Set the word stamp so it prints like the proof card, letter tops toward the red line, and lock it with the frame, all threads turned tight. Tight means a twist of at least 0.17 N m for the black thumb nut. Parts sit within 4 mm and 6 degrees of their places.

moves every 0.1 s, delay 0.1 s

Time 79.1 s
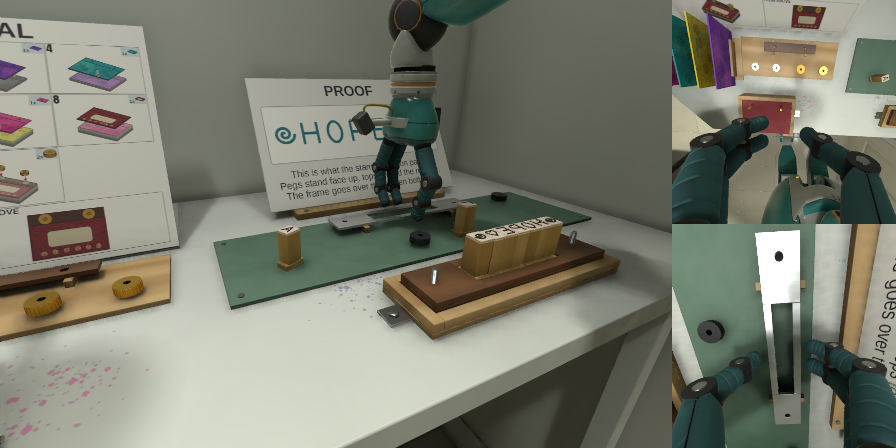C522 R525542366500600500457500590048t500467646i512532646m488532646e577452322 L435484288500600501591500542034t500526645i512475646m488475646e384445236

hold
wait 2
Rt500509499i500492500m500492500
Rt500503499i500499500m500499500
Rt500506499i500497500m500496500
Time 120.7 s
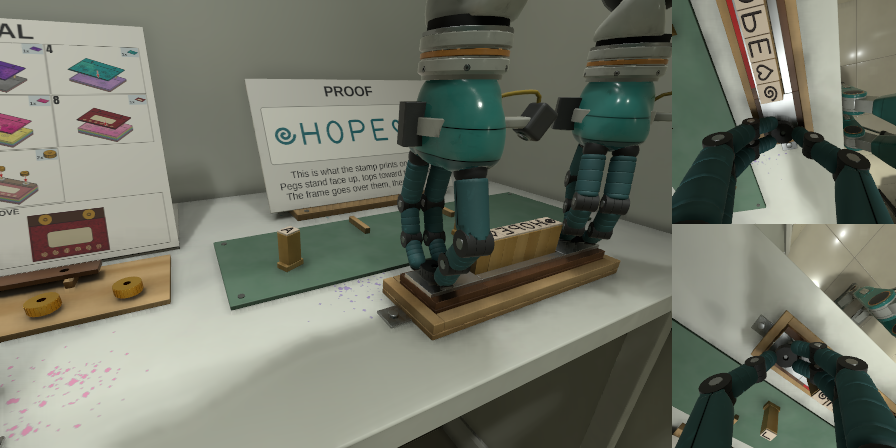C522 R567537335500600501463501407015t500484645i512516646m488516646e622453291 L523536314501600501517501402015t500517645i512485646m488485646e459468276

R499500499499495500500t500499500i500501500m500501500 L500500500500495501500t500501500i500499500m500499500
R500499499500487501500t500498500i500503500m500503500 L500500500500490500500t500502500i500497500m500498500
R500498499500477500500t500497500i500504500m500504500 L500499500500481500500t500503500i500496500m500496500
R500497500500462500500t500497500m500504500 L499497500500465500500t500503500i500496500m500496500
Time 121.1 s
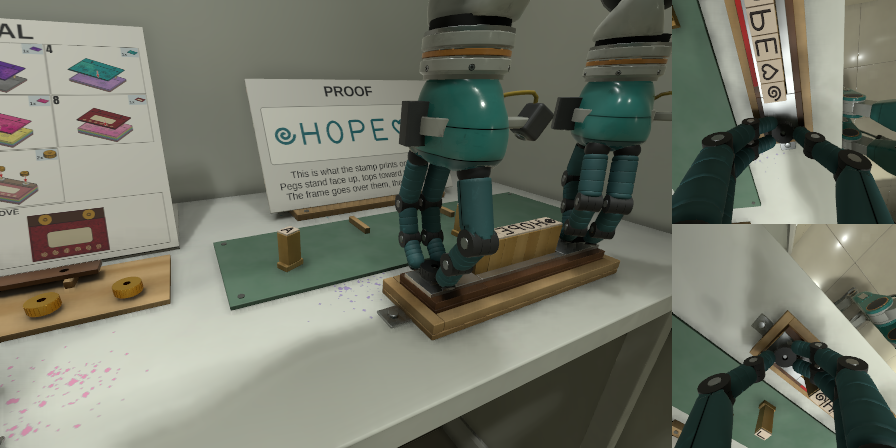C522 R567537334500600500472500404019t500481646i512516646m488517646e622452291 L523536314500600501525501403018t500519645i512484646m488484646e459468276

R500496501500449500500m500502500 L500496500500450500500i500497500
R501495501500443500500 L500495499500443499500i500497500
R500496500500442500500t500498499i500501500 L500495499500442499500t500501500m500499500
R500497500500442500500t500499500i500502501m500501501 L499496500500442500500i500498500m500499500
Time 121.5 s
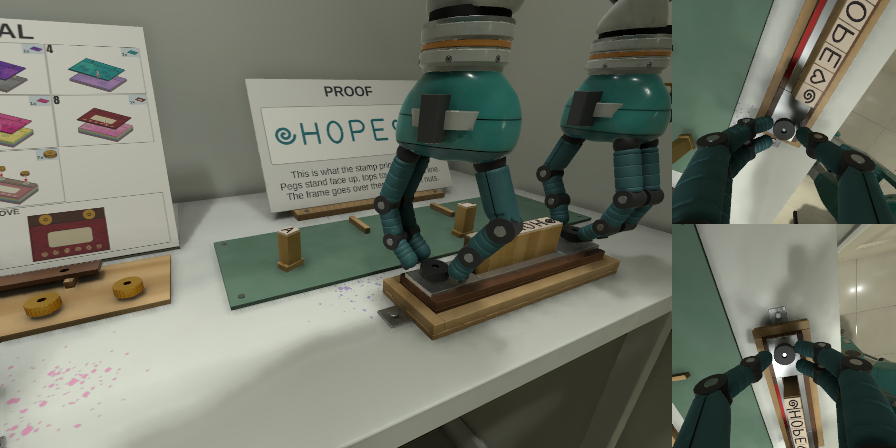C522 R567535335500600500540500408025t500479646i512520646m488520646e622451291 L523535314500600500580500440025t500522645i512480646m488480646e459467276

R500498500500441500500t500499500 L500498501500441500500t500501500m500499500
R501499500500441500500 L500500501500441500500m500499500
R500500500500442500500i500501500 L500500500500442500500
R500500500500442500500 L500500500500442500500
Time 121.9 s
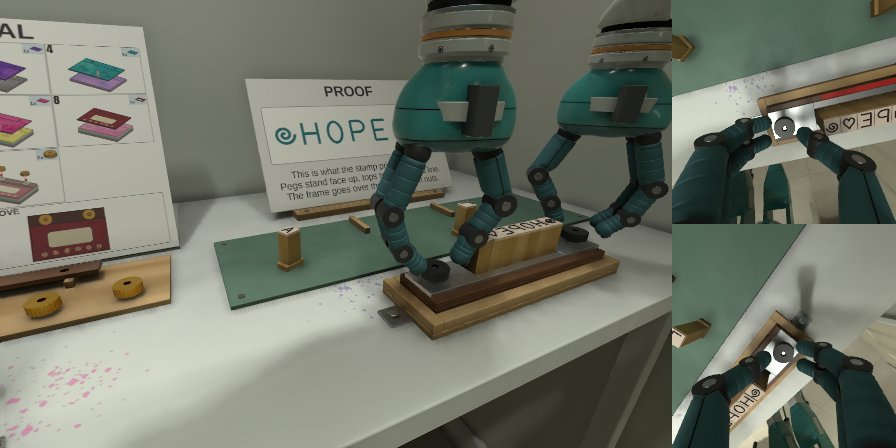C522 R567534334499600500596501472027t500477645i512521647m488522647e622451290 L523534314500600500597500524027t500523645i512478646m488479646e459466276

R500500500500441500500 L499500500500441500500
R500500500501442500500 L499500500500441500500
R500500500500441500500 L500500500500441500500
R500501499500441500500e498496501 L500501500500442500500
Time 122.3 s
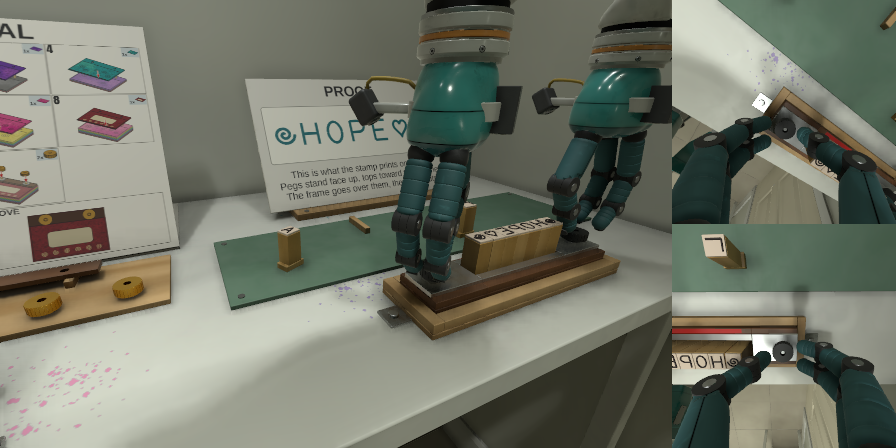C522 R567534334499600500583501556028t500477645i512522647m488522647e622451290 L523534314500600500543500590027t500523645i512478646m488479646e459465276

R500503499500441500500 L500502501500442500500
R499503500501439500500 L500504501500442500500
R500505499500441500500 L501505500500441500500
R500505499500442500500 L501505500500441500500
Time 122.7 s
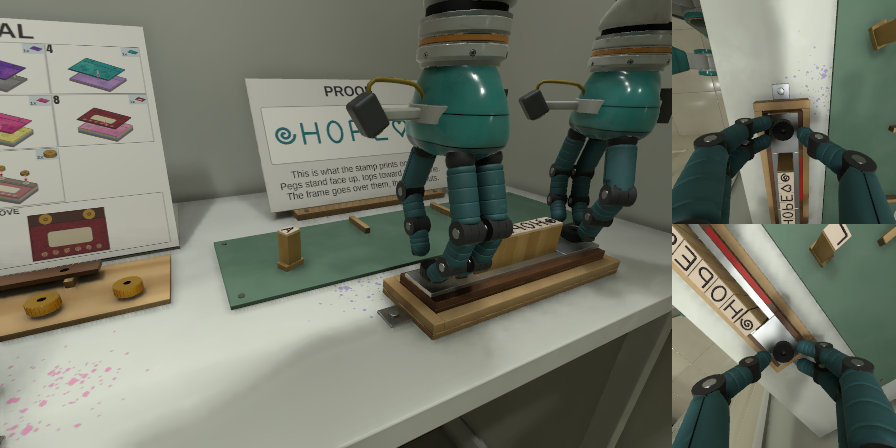C522 R567535334499600500509500600028t500477645i512522647m488522647e622450291 L523535315500600500459500591027t500523645i512478646m488479646e459464276

R500504500500446499500 L500504500500446500500
R499502500500466499500 L500502500500466499500
R500501500500488500500 L500501500500488499500
R500500500 L500500500500498500500
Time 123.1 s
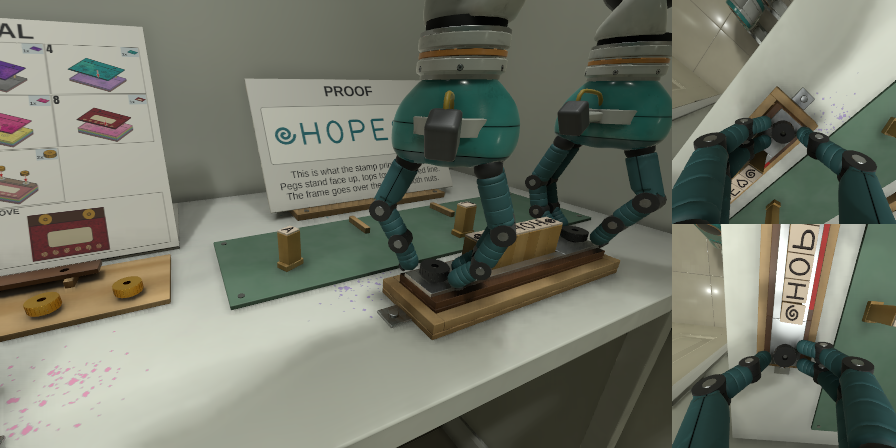C522 R566537334500600500441500581028t500477645i512522647m488522647e622451291 L523536315501600500409500540027t500523645i512478646m488479646e460464276

R500500500500500500500
Rt500504500i500496500m500495500 Lt500496500i500504500m500503500
R500500500500501500500t500505500i500495500 L500500500500501500500t500495500m500504500
Rt500505500m500495500 L501500499500502501500t500495500i500504500
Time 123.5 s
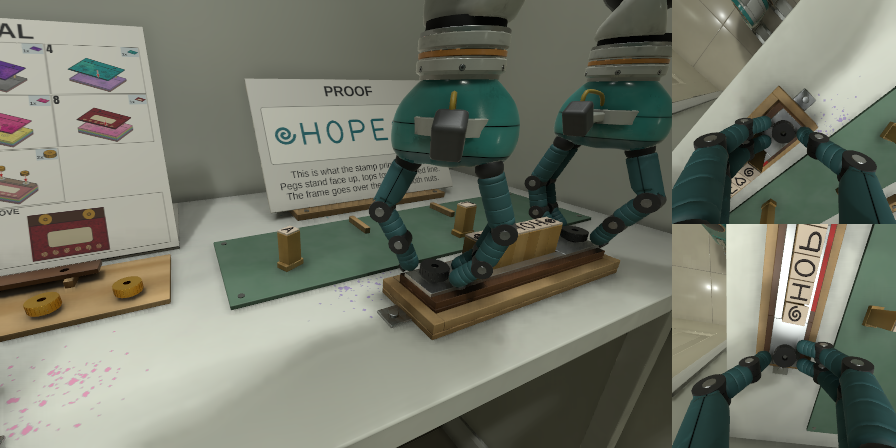C522 R566537334500600500440500580026t500478646i512521646m488521647e622451291 L523536315501600500408500539026t500522645i512479646m488479646e460464276

R500500500500503500500t500502499i500499499m500498499 L501500499500503501500t500499500i500501500m500500501
R500500501500505500500t500504498i500498499m500496498 L501500500500505500500t500497498i500502499m500502499
R500500501500511500500t500507497i500496498m500494497 L500500500500510500500t500493497i500504498m500504498
R500500500500521500500 L500500500500518500500t500492497i500505498m500505498
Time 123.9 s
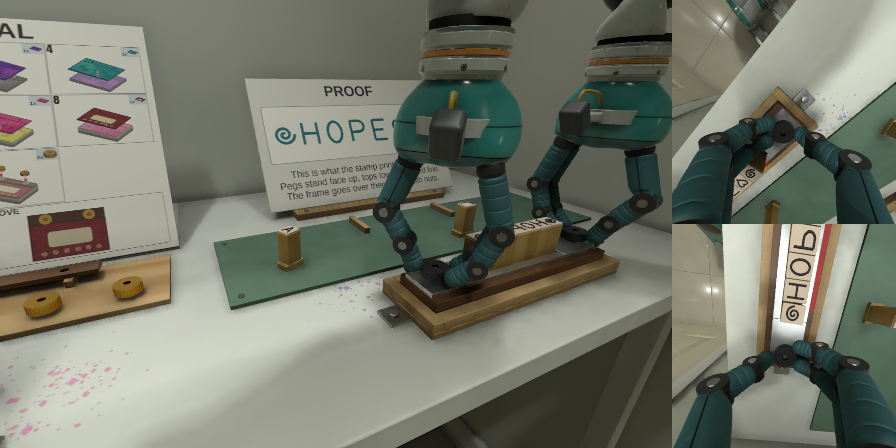C522 R567537334500600500443500582019t500481645i512517646m488517646e622451291 L523536315500600500410500543020t500519645i512482646m488481647e460464276

R500500499500537501500t500507498m500495499 L501500500500535500500i500505499m500504499
R499499499500551501500i500496499 L501499500500550500500t500494498
R499499500500557500500m500495499 L501499500500557500500t500494498m500504499
R499500500500558500500 L500500500500559500500t500493498
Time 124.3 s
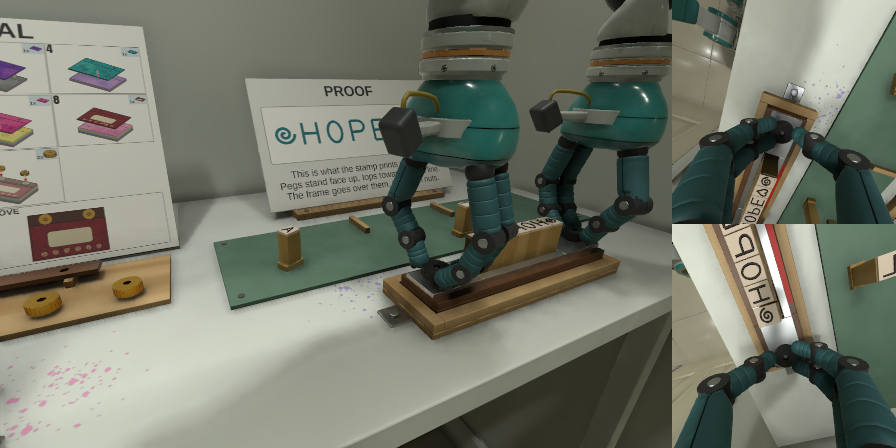C522 R567537334499600500492500600016t500483645i512516645m488516646e622451291 L523536315500600501441499581016t500517644i512484646m488484645e460465276

R500500500500558500500 L500500500500559500500i500505499
R500500500500559500500t500506498 L500500499500558500500
R500500500500559500500 L500500499500558501500m500504499
R500500500500558500500 L500500499500559501500
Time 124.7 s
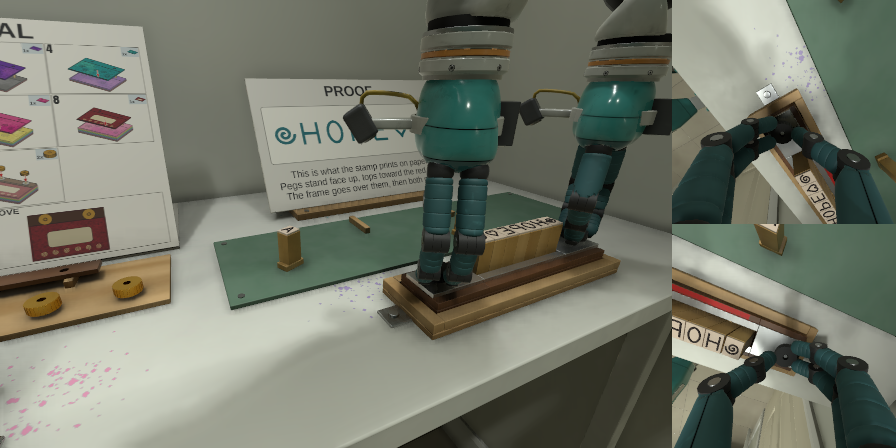C522 R566537334499600500571500570016t500483645i512516645m488515646e622452291 L523536315501600501524499597015t500517645i512485646m488484645e460466276

R501500501500558500500 L500500499500559500500
R501500501500559500500 L500500500500559500500
R501500500500559500500 L499500500500558500500i500503499m500503499
R501500500500559500500 L499500500500558500500t500494498
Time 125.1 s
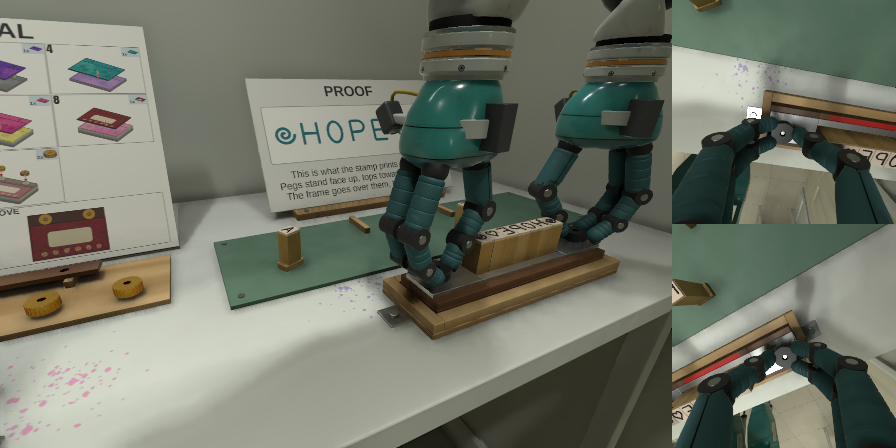C522 R566537334499600500599501490016t500483645i512515645m488515646e622452291 L523536315501600501590499543015t500517645i512485646m488485646e460467276

R500500500500559500500 L499500500500559500500
R500500500500559500500m500497499 L499500500500559501500m500502499
R501500500500559500500t500506498 L499500499500559501500
R501500500500559500500 L499500499500559500500
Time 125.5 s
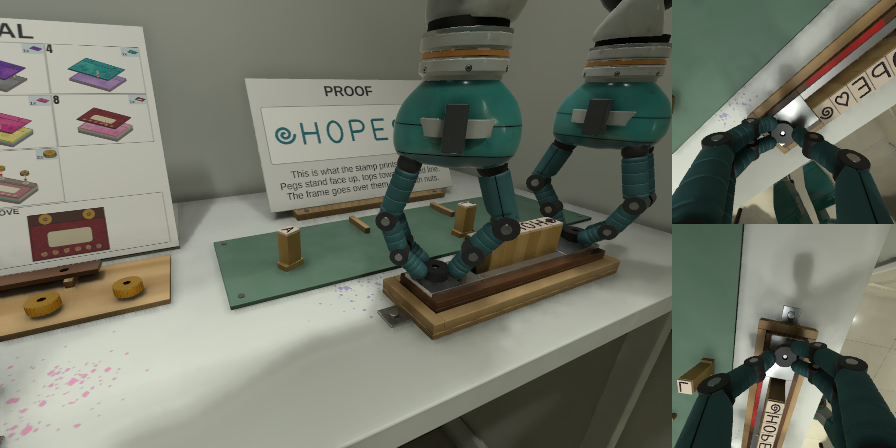C522 R566537334500600500556500417016t500483645i512515645m488515646e622452292 L523536314501600500591500458015t500517645i512485646m488485646e459468276

R501500499500559500500 L499500500500559500500i500503499
R500500499500554500500 L500500500500554500500
R500500499500534500500 L500500500500534500500
hold
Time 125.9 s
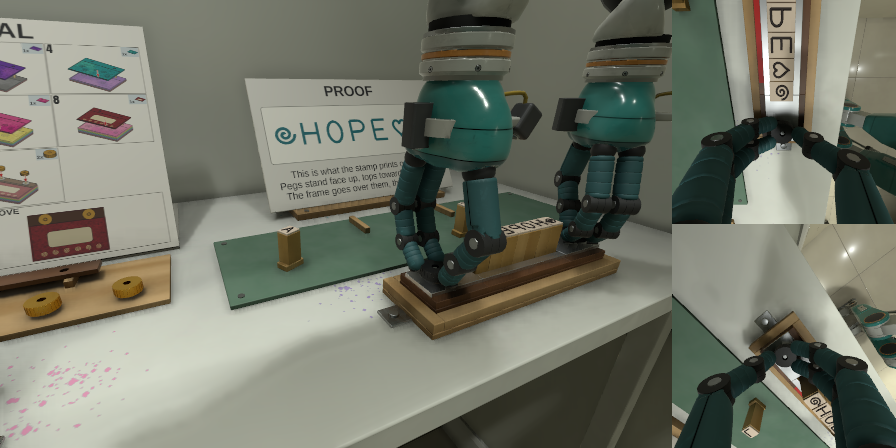C522 R567537335500600500473500404016t500483645i512515645m488515646e622453292 L523536314500600500527500404015t500517645i512485646m488484645e459469276

L500500500500502500500
hold
Rt500504499i500498500m500498500 Lt500496498i500502499
R500500499500498500500t500501500i500499500m500499500 L500500500500498500500t500499500i500501500m500501500
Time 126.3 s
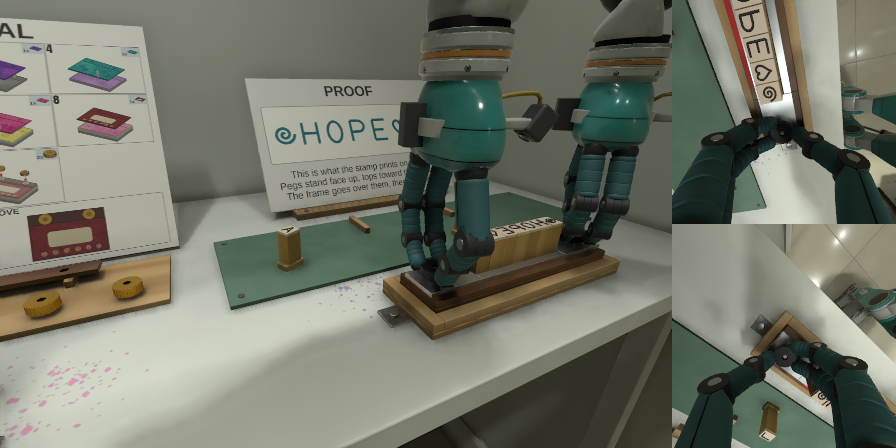C522 R567537335500600500463500407016t500483645i512515645m488515646e622453292 L523537314500600500517500401015t500517645i512485646m488484645e459469276

R500500499500495500500t500499500i500501500m500501500 L500500500500495500500t500501500i500499500m500499500
R500499500500487500500t500498500i500502500m500502500 L500499500500489500500t500502500i500498500m500498500
R500498500500478500500t500497500i500504500m500504500 L500498500500480500500t500503500i500496500m500496500
R501497500500463500500m500504500 L499497500500464500500t500503500
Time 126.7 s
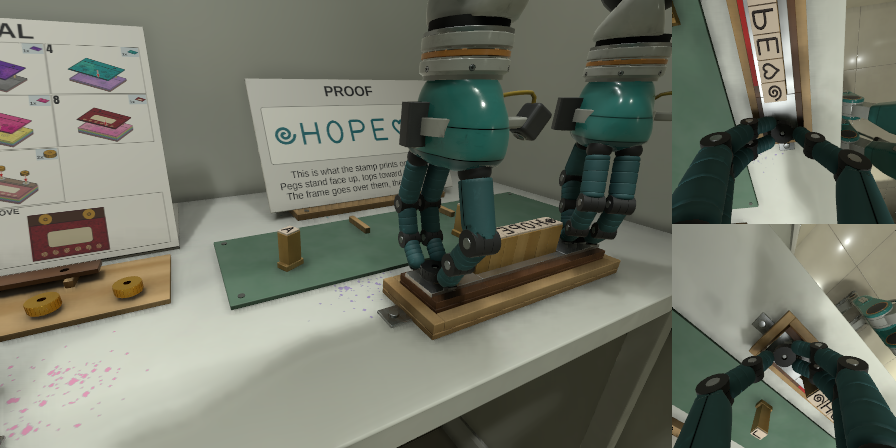C522 R567537335500600500477500403020t500480646i512517646m488517646e622452292 L523536314500600500529500404019t500519645i512483646m488483646e459469276

R500496500500449500500 L499496500500449500500i500497500m500498500
R500495501500442500500t500499500i500502500m500503500 L500495500500443500500t500502500i500498500m500499500
R501495501500441500500 L500495500500442500500i500498500m500499500
R501497500500442500500t500499500i500502501 L499497500500442500500m500498500
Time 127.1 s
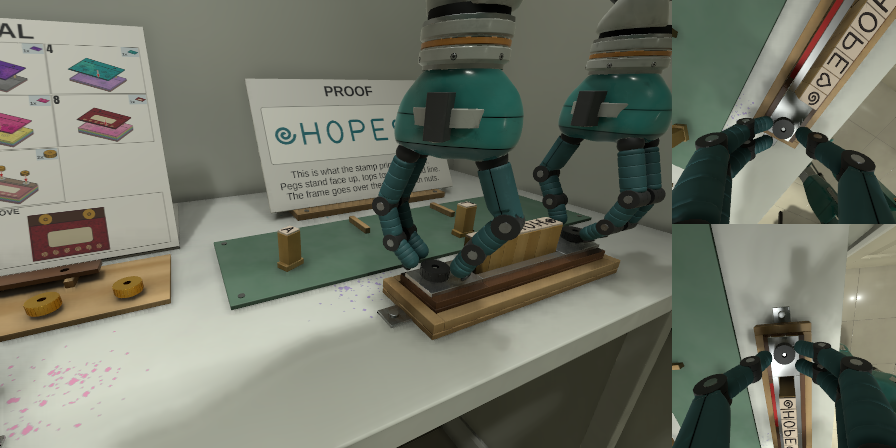C522 R567535335500600500550500413025t500478646i512520646m488520646e622451291 L523534314501600500586500450025t500522645i512480646m488480646e459467276

R500498500500442499500t500499500m500501500 L499498500500441500500t500501500m500498501
R499499500500441499500 L500499500500441500500
R500500500500441500500i500501500 L500500500500441500500
R500500499500442500500 L500501500500442500500
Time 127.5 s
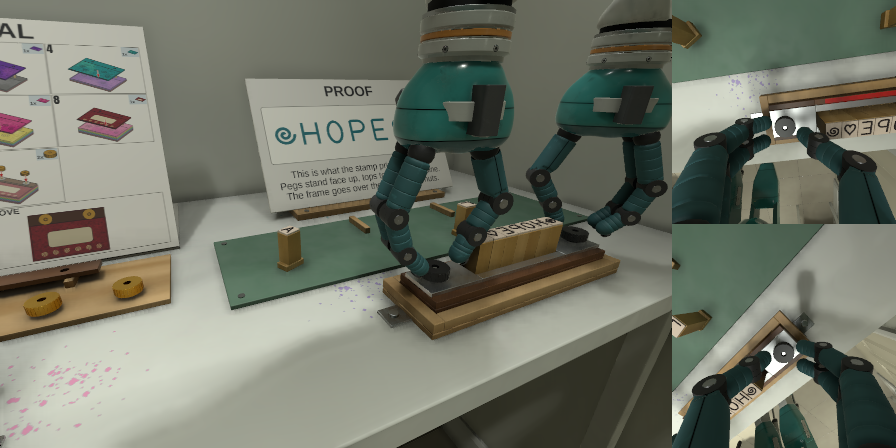C522 R567534335500600500599500483027t500477646i512521647m488522646e622451291 L523534314501600500594499535027t500523645i512479646m488478647e459466276

R500500500500442500500 L500500500500442500500
R500500500500441500500 L500500500500441500500
R500500500500441500500 L499500501500441500500
R500501500500441500500 L500501501500442500500
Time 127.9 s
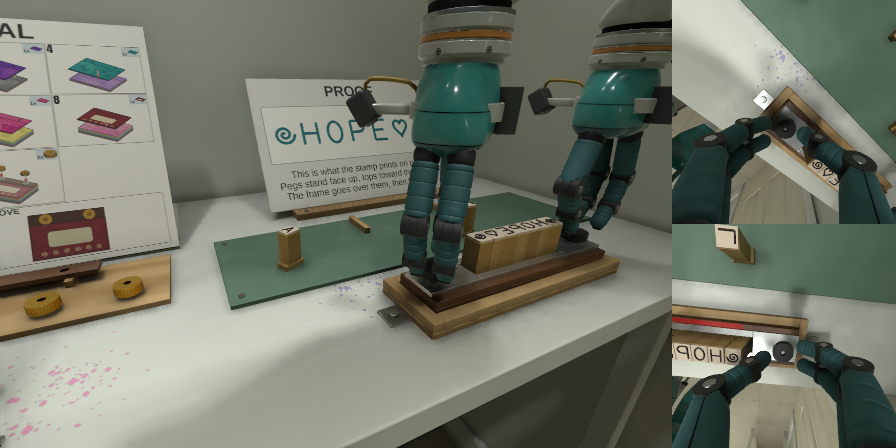C522 R567534334499600500576500565028t500477646i512522646m488522646e622451290 L523534314500600500533499594027t500523645i512479646m488478647e459465276

R500503499500442500500 L500502500500442500500
R500504499500442500500 L500503500500441500500
R500504500500441500500e499501502 L500504500500441500500
R499504500500441500500e498500503 L501505500500441500500
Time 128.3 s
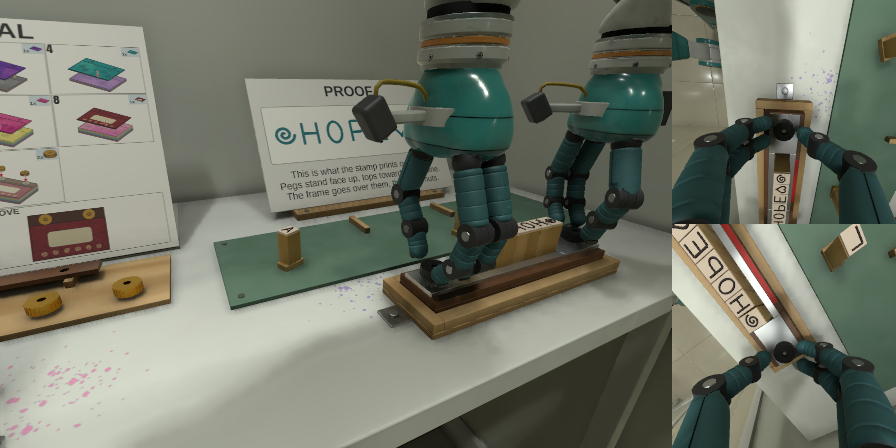C522 R567536334499600500498500600028t500477646i512522646m488522646e622451290 L523535315500600501449500586027t500523645i512479646m488478647e459464276

R499504500500445500500 L501505500500446500500
R500503500500466499500 L501503500500466500500
R501501500500488499500
R500500500500498500500 L500500500500498500500
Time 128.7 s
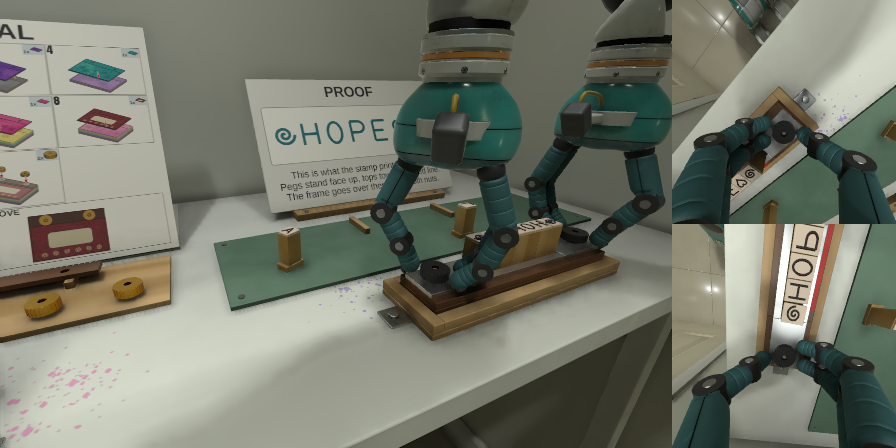C522 R567537334500600500440500580028t500477646i512522646m488522646e622452291 L523537314500600500408500539027t500523645i512479646m488478647e461464276

hold
hold
R500500500500501500500t500505500i500496500m500496500 L499500500500501500500t500496500i500503500m500504500
R501500500501502500500i500495500 L499500500500502500500i500504500m500505500
R501500500501503500500t500505500m500496500 L500500500500503500500t500496500m500505500
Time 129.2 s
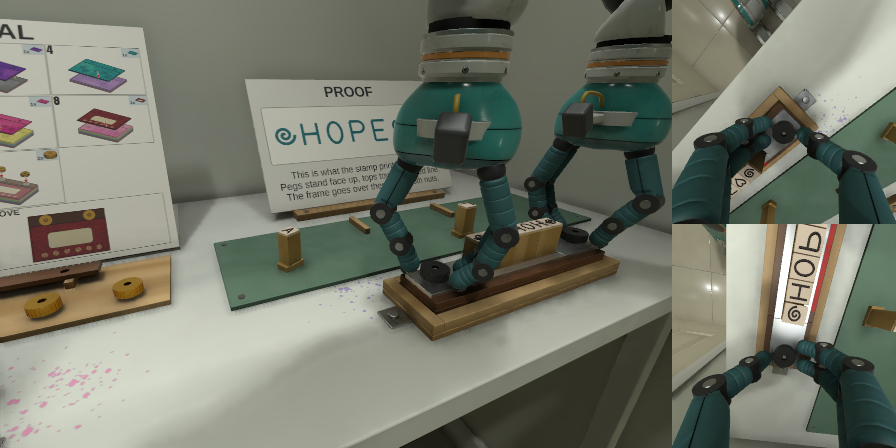C522 R567537334499600499439500580026t500478646i512521646m488521646e622452291 L523537314500600500408500539026t500522645i512479646m488478647e460464276

R500500500500505500500t500502499i500500499m500499500 L500500500500505500500t500499500i500500501m500501500
R499500500500512500500t500504498i500499499m500498499 L500500500500510500500t500497499i500501500m500502499
R499500500500522500500t500507497i500497499m500496499 L500500501500518500500t500493497i500504498m500504498
R500500500500537501500t500508497i500496499m500496498 L501500501500535500500t500492497i500506498m500505498
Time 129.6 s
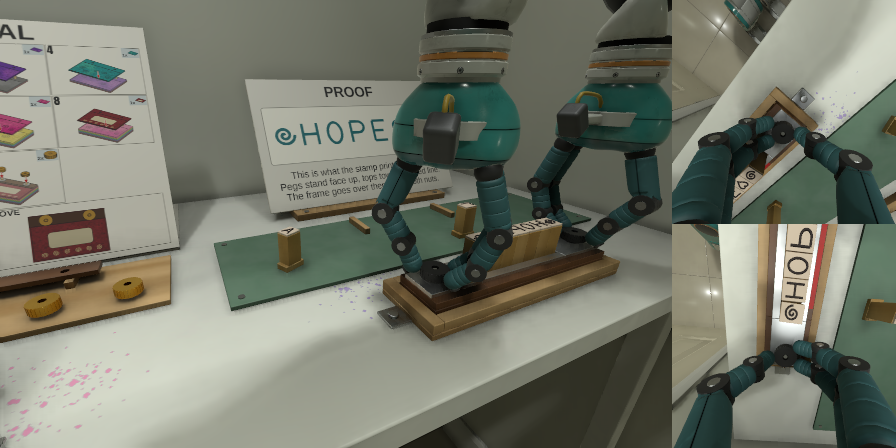C522 R567537334499600500448500585020t500482645i512518646m488518646e622452291 L523537315500600501412500547020t500519645i512481647m488482647e460464276

R500500500500550501500i500495499m500495499 L501500500499550500500t500495499i500503499m500504499
R500500500500557500500t500505499i500496499 L501500499499557500500
R499500501500559500500t500504499i500497499m500497499 L500500500500559500500
R500500500500559500500t500505498i500497499m500497499 L500500500500559500500t500495498i500503499m500504499
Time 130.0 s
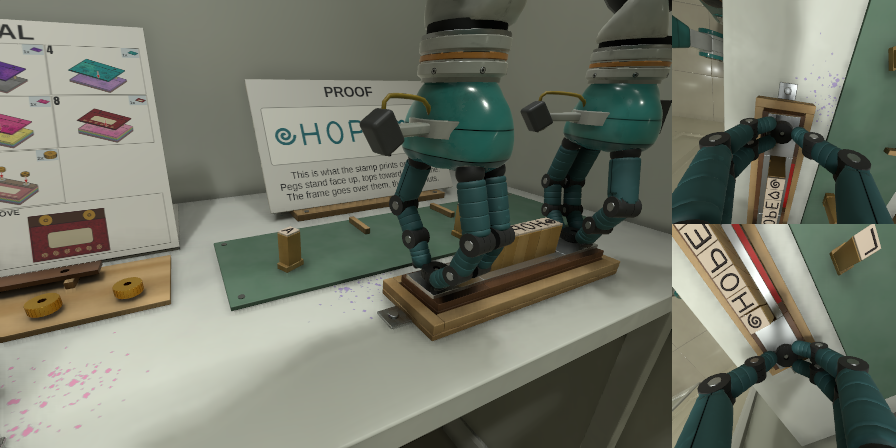C522 R567537334499600500514500599016t500484645i512516646m488516646e622452291 L523537315500600500460500591016t500517645i512484646m488484646e460465276

R500500500500559500500t500507498i500496499m500496499 L500500500500559500500t500494498m500505499
R500500500500558500500 L500500499500558500500i500504499m500505498
R501500501500558500500 L499500499500558500500t500493497m500506498
R501500500500559500500 L499501500500559500500
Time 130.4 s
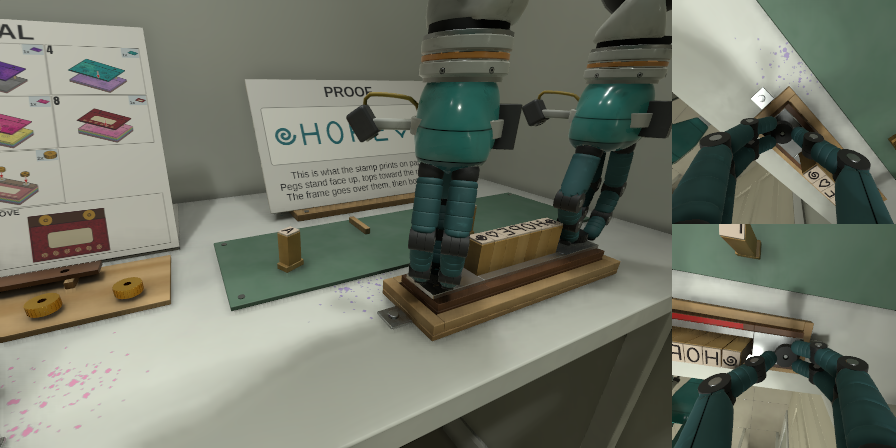C522 R566537334500600500585500553015t500484645i512516646m488516646e622452291 L523537315500600500545500589015t500517645i512484645m488484646e460467276

R501500500500559500500i500497499m500498499 L499501500500559500500t500493498m500505499
R501500500500558500500t500506498i500498500 L499500500500558500500
R501500500500558500500t500505498 L499500500500558501500
R501501500500559500500m500499499 L499500500501559501500
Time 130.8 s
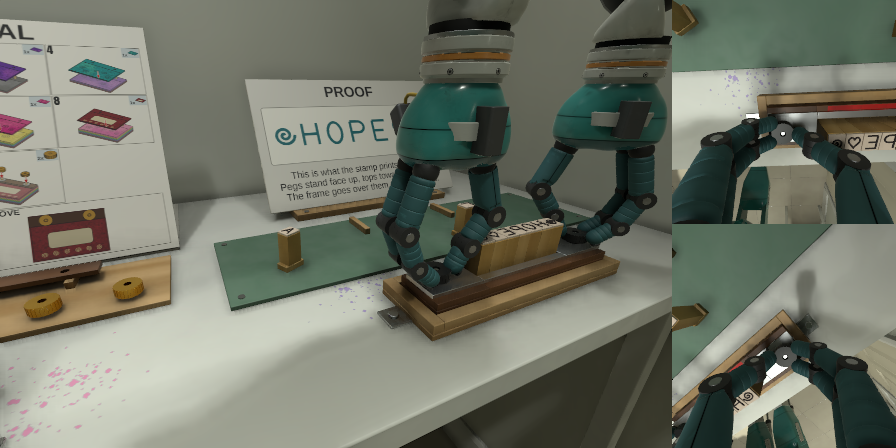C522 R566537334500600500595500468016t500483645i512516646m488516646e622453292 L524537315501600500597499522015t500517645i512485645m488485646e460468276

R501501500500559500500i500498499m500499500 L499500500500559500500i500501500m500503499
R501500499500558500500i500499499 L498501500500558500500t500494498
R501500499499559500500 L499501499500559500500t500495498i500501500
R501501499499559500500i500498499 L499500500500559500500i500501500m500502499
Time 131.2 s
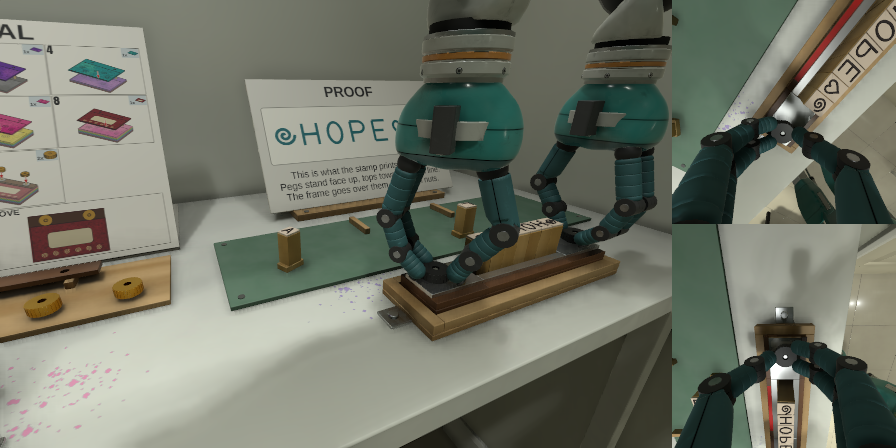C522 R566537335500600500536500407016t500483645i512516646m488516646e622453292 L523537314501600500579500439015t500517645i512485646m488485646e460468276

R500501499500555500500m500498499 L499501500500554500500t500496499
R500500499500534500500 L499501500500534500500i500501500
R500500499500512500500t500506498
Ri500497499 L499500501500502500500
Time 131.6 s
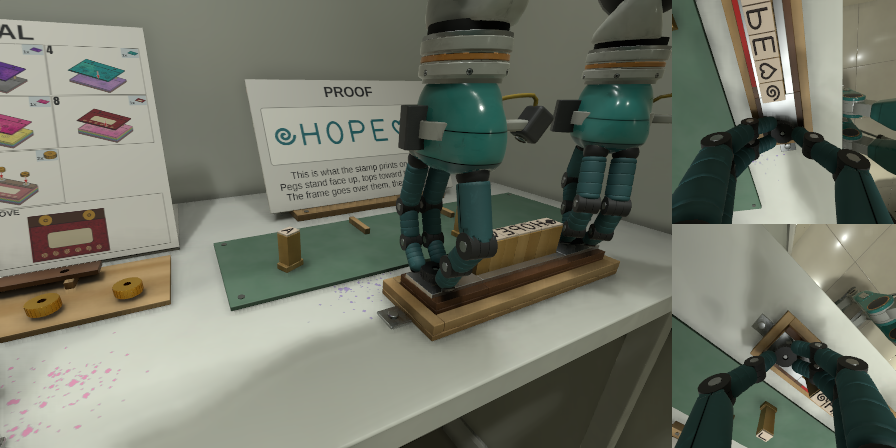C522 R567537335500600500465500406016t500483645i512516646m488516646e622453292 L523537314501600500519500402016t500517645i512484646m488484646e459469276

hold
Rm500497499
Rt500505498i500498499m500498499 Lt500497499i500501500m500502500
R500500499499498500500t500502500i500499500m500499500 L499501500500498500500t500499500i500501500m500501500
R500500499499495500500t500499500i500501500m500501500 L499501500500496500500t500501500i500499500m500499500
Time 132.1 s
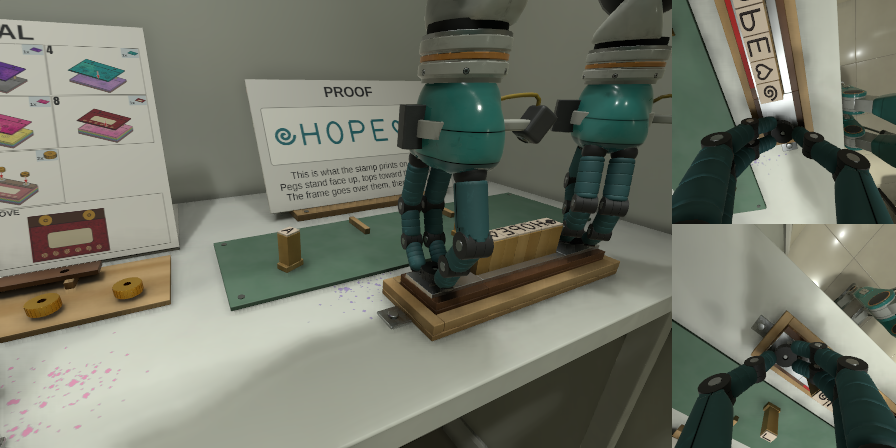C522 R567537335500600500463500407016t500483645i512516645m488516646e622453292 L523537314501600500517500401016t500517645i512484646m488484646e459469276

R500499499500487500500t500498500i500502500m500503500 L499500500500494500500t500502500i500498500m500498500
R500499499500477500500t500497500i500504500m500504500 L500500500500490500500t500504500i500496500m500496500
R500497500500462500500t500497500m500504500 L500498500500472500500t500504500i500495500m500496500
R500496500500449500500i500502500m500502500 L500496500500452500500
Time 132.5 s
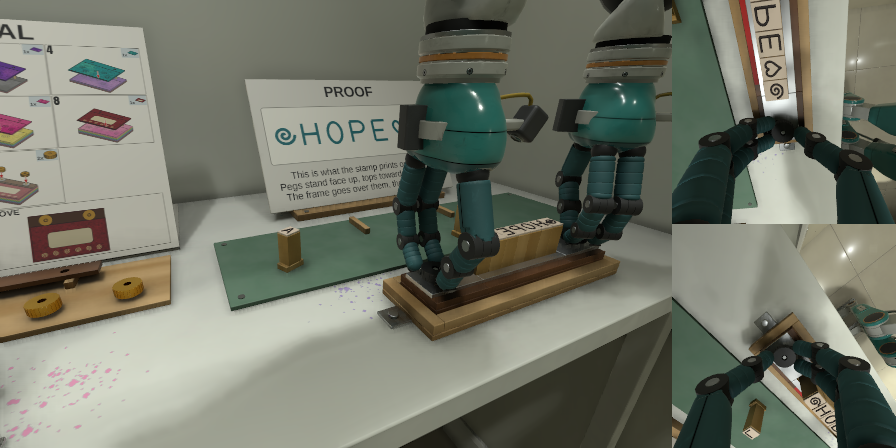C522 R567537334500600500489500401022t500480646i512518646m488519646e622453292 L523537314501600500531500405021t500520645i512482646m488482646e459469276

R500495500500443500500t500498499i500501500 L500495500500443500500m500498500
R500496500500442500500t500499500i500501501m500501501 L500495500500442500500m500498500
R500497500500441500500t500499500i500502501 L499496500500442500500
R500498500500441500500m500502500 L499497500500441500500
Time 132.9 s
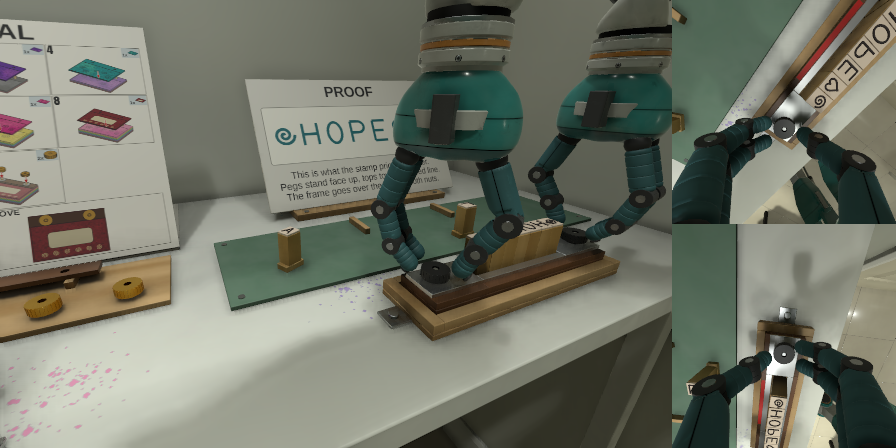C522 R567535335500600500567500426026t500478645i512520646m488521646e622452291 L523535314501600500592500460027t500523646i512479646m488479646e459467276

R500499500500442500500m500501500 L500499500500441500500
R500500500500442500500i500501500 L500500500500442500500
R500500500500442500500 L500500500500442500500
R500500500500442499500t500499500 L500500501500441500500
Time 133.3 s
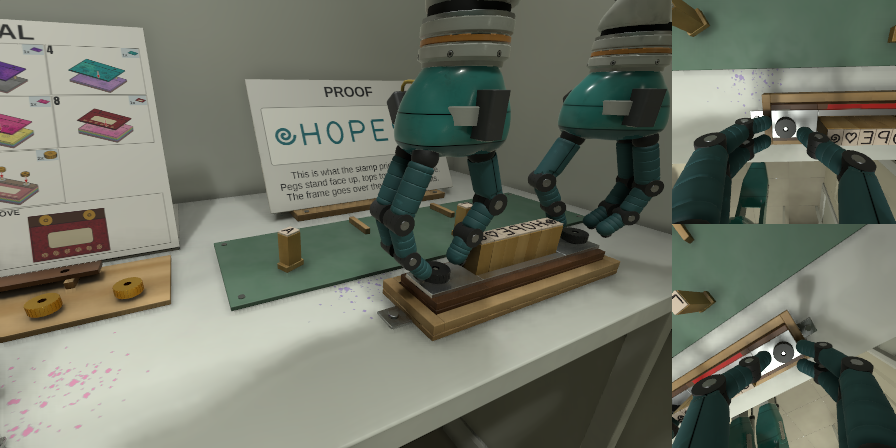C522 R567535334499600500600500504027t500478645i512521647m488522646e622451291 L523534314500600501589499545027t500523646i512479646m488478646e459466276

R501500500500441499500 L500501501500441500500
R500500500500441500500e498494500 L500502500500442500500
R500501500500442500500 L500503500500442500500e502496500
R499501500500437500500 L500504500500441500500
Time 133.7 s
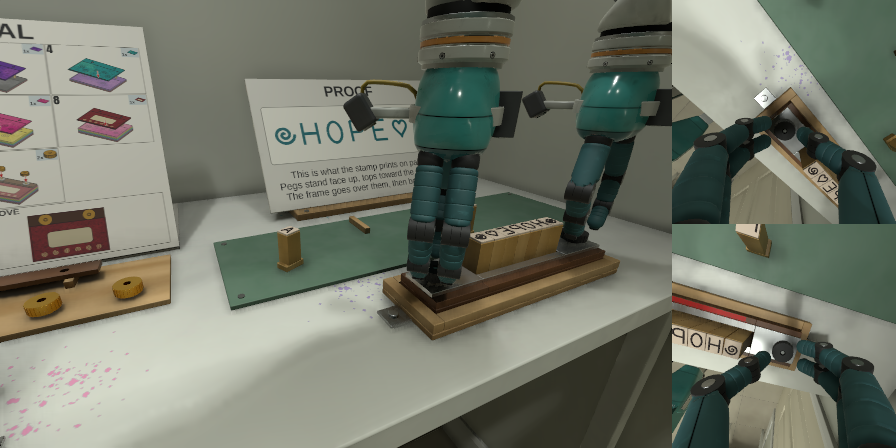C522 R567535335500600500564500577028t500477645i512522647m488522647e622451291 L523535314500600500523500597027t500523646i512479646m488478646e459465276

R500503499500439500500 L501504501500441500500
R500505499500441500500 L501506500500446500500
R500505500500441500500 L500503500500466500500
R499505500500446500500
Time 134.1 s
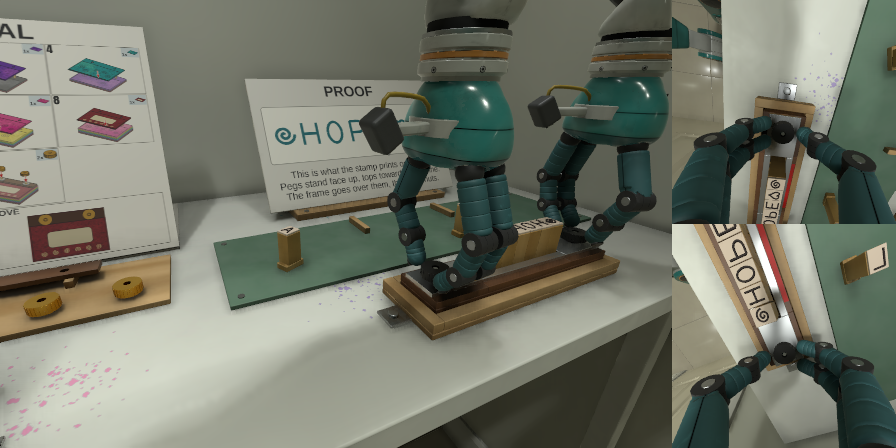C522 R567536334499600500476499597028t500477645i512522647m488522647e622450291 L523537315500600500445500583027t500523646i512479646m488478646e460464276

R500503500500466500500 L500500500500498500500
hold
hold
hold
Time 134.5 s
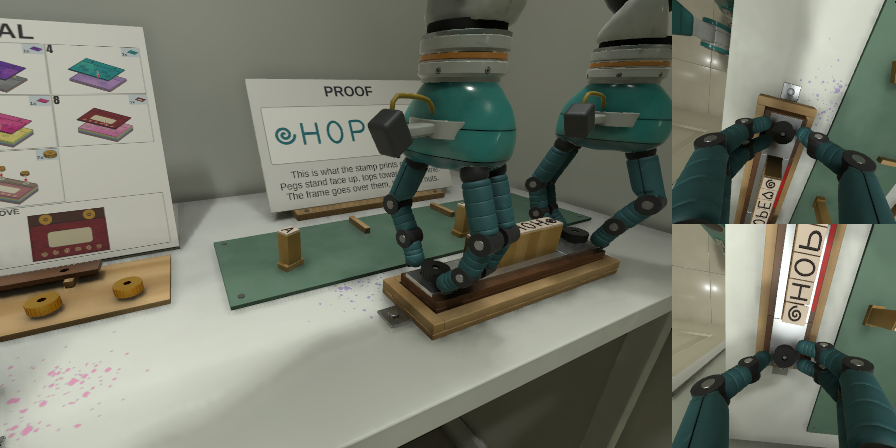C522 R567537334499600500440499580028t500477645i512522647m488522647e622451291 L523537315500600500441500581027t500523646i512479646m488478646e461464276

Rt500505500i500495500m500495500 L501500500500501499500t500495500i500504500m500505500
R500499500500502499500 L501500500500502499500
R500499500500503499500i500495500m500495500 L500500500500503500500t500495500i500504500
R499500500500507500500i500498500m500499500 L500500500500505500500t500498499i500500499m500500499
R499500500500523501500t500505498i500497499m500497499 L501500500500513500500t500496498i500501499m500501499
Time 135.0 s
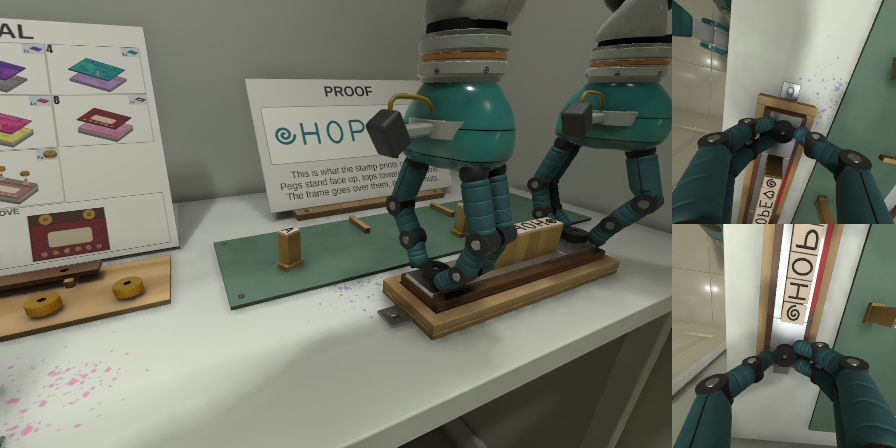C522 R567537334500600500442500581020t500480646i512518647m488518647e622451291 L523537315501600500443500582020t500519646i512482646m488482646e460464276

R500500500500541501500t500508497i500495498m500495498 L501500500500524500500t500493497i500504499m500504499
R500500500500553500500 L501500499500539500500t500493497m500505499
R500500500500557500500t500507497i500495498m500494498 L500500499500552500500t500493498i500506499m500505499
R500500500500558500500t500507498 L500500500500558500500t500493498
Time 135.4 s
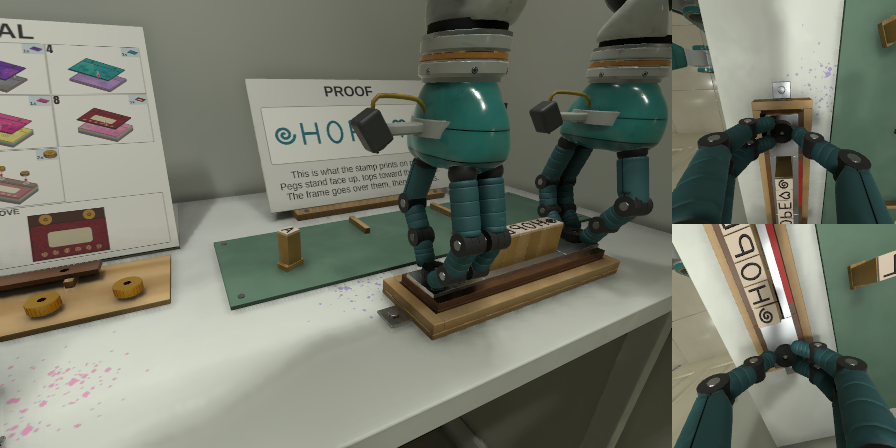C522 R567537334499600500492500600016t500483645i512516646m488516646e622451291 L523537315501600500476500597016t500517645i512483646m488484646e460465276

R500500500500558500500m500495499 L500500500500558500500
R500500500500559500500 L500500500500559500500m500504499
R500500500500559501500 L500500500500559500500t500493498i500505499
R500500501500559501500 L499500500500558500500
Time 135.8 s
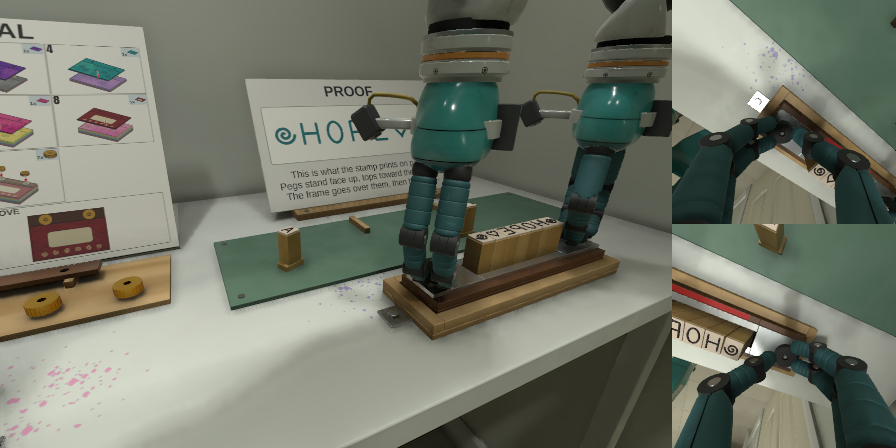C522 R566537334499600500571500570015t500483645i512515646m488515646e622452291 L524537315501600500559500581015t500517645i512484646m488485646e460466276

R500500501500559500500t500506498i500496499m500496499 L499500500500558500500t500494498i500503499m500503499
R500500500500559500500m500497499 L499500500500559500500t500496498i500502499m500501499
R501500500500559500500t500505498i500497499 L500500499501555500500
R501500500500558500500t500504498i500498499m500498499 L500500500501534500500m500501500
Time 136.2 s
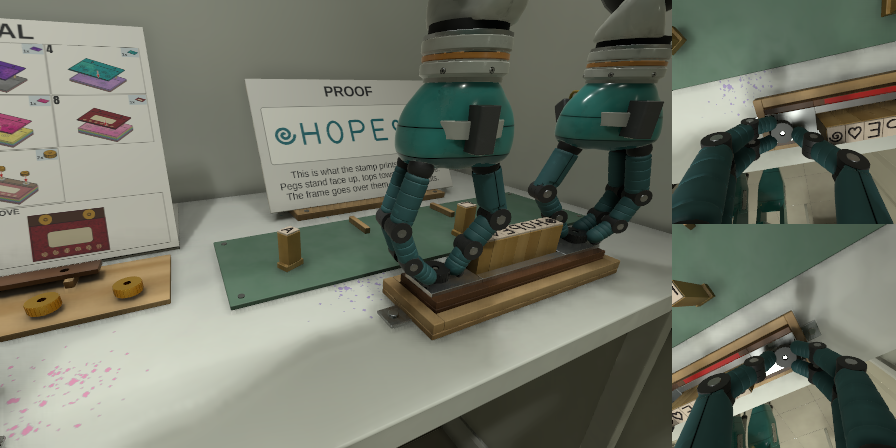C522 R566537334499600501599501489015t500483645i512515646m488515646e622452291 L524537315501600499600499506015t500517645i512484646m488485646e460467276

R500500500500554500500 L499500501500513500500t500494498i500505498
R500500500500535500500t500505498 Lt500492498i500506498m500502500
Rt500507498i500497500m500496499
Ri500497499m500495498
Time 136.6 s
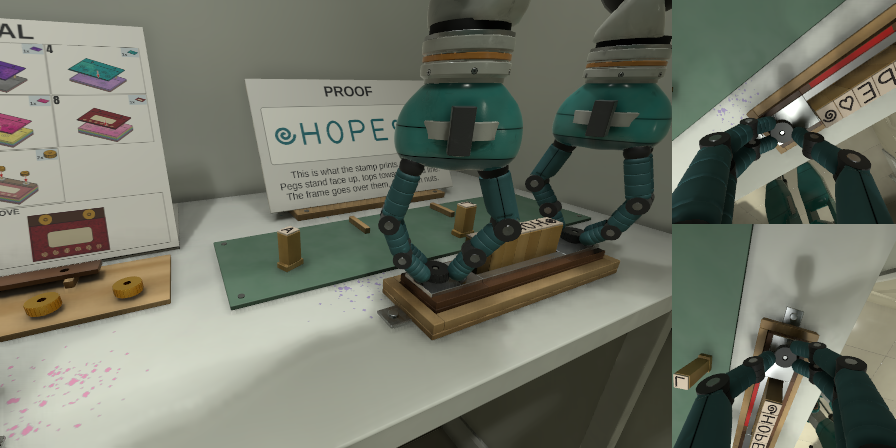C522 R567537335500600501568501426017t500482645i512515646m488516646e622452292 L524537314500600500597499475015t500517645i512483646m488486646e460468276

Rt500508497m500494498
Rt500506498m500496499 Lt500495498i500504499
R500500499499498500500t500502500i500499500m500499500 L499500501500497500500t500498500i500501500m500501500
R500500499499494500500t500499500i500501500m500501500 L499500501500495500500t500501500i500499500m500499500
R500499499500484500500t500498500i500503500m500502500 L499500501501495501500t500502500i500498500m500498500
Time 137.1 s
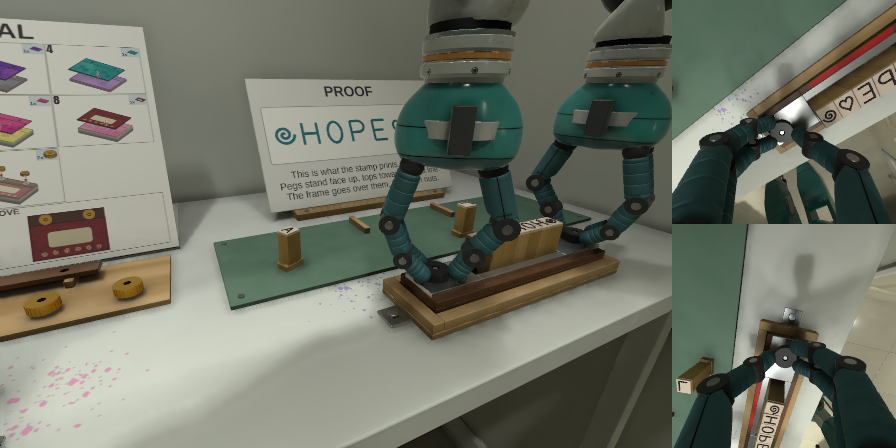C522 R567537335500600501567501426017t500482645i512515646m488516646e622452292 L524537314501600500597499477015t500517645i512483646m488486646e460468276

R500498499500473500500t500497500i500504500m500504500 L500499501501491501500t500503500i500496500m500496500
R500497499500459500500t500497500 L500498501500472500500t500503500m500495500
R500496500500448500500i500503500m500503500 L499497500500452499500i500498500
R500496501500443500500i500503500m500502500 L499497500500444500500t500502500m500497500
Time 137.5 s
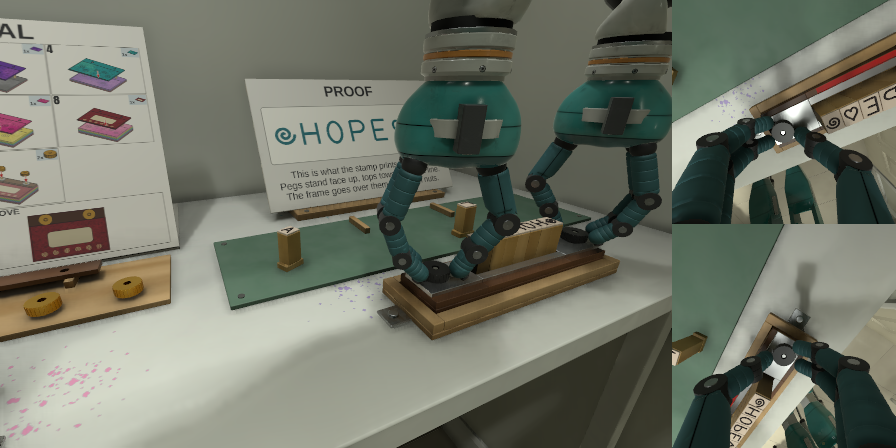C522 R567536334500600500591501458023t500479645i512518646m488520646e622451291 L523536315500600500600500499022t500520646i512480646m488482646e460467276

R501498500500442500500 L500499500500443500500i500499500
R501501500500441500500i500502501m500501500 L501502500500441500500t500501500m500498501
R500503500500441500500 L501504500500445500500t500501500
R499504500500442500500 L501503500500466500500
